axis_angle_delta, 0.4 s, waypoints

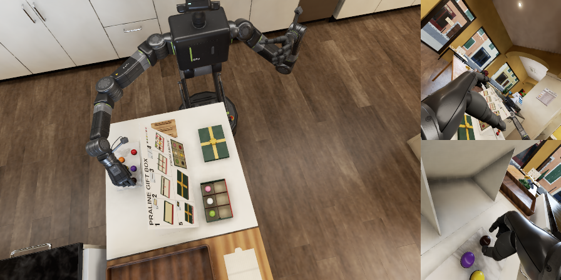R 642 -474 893, 3 10 -99, 95 31 6, 23, tips 15 20 125, 15 73 126, 7 43 74, -10 40 66, -21 39 59. L 358 225 1232, 9 -99 5, -96 -10 -25, 96, tips 15 12 123, 21 -106 124, 4 -106 125, -13 -107 122, -28 -104 102. Base. Camera 1036 -151 1940, -43 7 -90, 23 97 -4

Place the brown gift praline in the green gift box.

right position: 0.0 -0.1 -1.8; rotation: -0.04 -0.95 0.30 0.1; gripper: 2.3; thumb: 0.0 0.0 0.0; index: 0.0 0.0 0.0; middle: 0.0 0.0 0.0; ring: 0.0 0.0 0.0; little: 0.0 0.0 0.0
left position: 0.0 0.0 0.0
base: 0.0 0.0 0.0
